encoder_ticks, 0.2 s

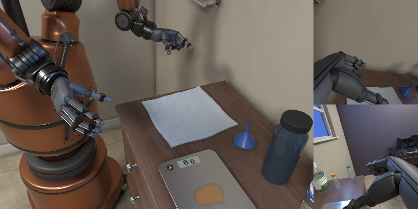R joints 22 20 10 142 11 -65 41, 501 -276 1116, 86 29 -42, 38 -91 17, 81, tips 13 -10 103, 18 89 104, 3 90 105, -11 90 102. L joints -12 36 -22 143 0 -69 72, 492 176 1042, 75 -55 -37, -56 -82 8, 53, tips 13 6 105, 13 -84 105, 5 -37 63, -9 -34 55. Torso joints 177. Camera 768 -603 1442, -34 72 -61, 91 42 -1
2299,2270,2164,3659,2177,1303,2509,81,13,-10,103,18,89,104,3,90,105,-11,90,102,1915,2455,1802,3679,2049,1264,2867,53,13,6,105,13,-84,105,5,-37,63,-9,-34,55,177

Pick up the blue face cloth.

2299,2270,2164,3659,2176,1303,2509,81,13,-10,103,18,89,104,3,90,105,-11,90,102,1851,2427,1788,3642,2110,1396,2777,55,13,8,104,13,-86,104,5,-37,62,-9,-33,55,177
